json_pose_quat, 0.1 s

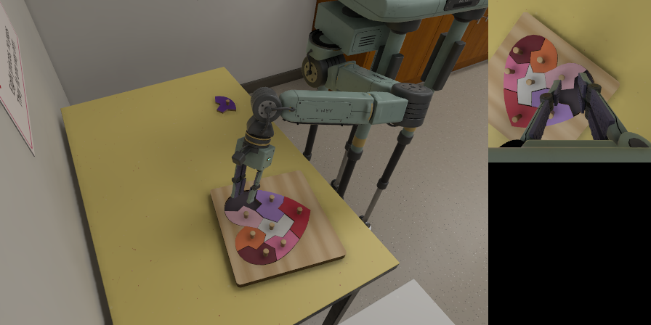R 633 324 91, 29 24 -93, 54 -84 -5, 29. Base. Camera 846 837 794, -26 -64 -73, -93 36 2
{"arm": {"position": [0.633, 0.324, 0.091], "rotation": [0.077, -0.943, -0.273, -0.175], "gripper": 0.029}, "base": [0.000, 0.000, 0.000]}

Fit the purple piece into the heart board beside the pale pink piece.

{"arm": {"position": [0.621, 0.273, 0.097], "rotation": [0.046, -0.972, -0.141, -0.184], "gripper": 0.069}}
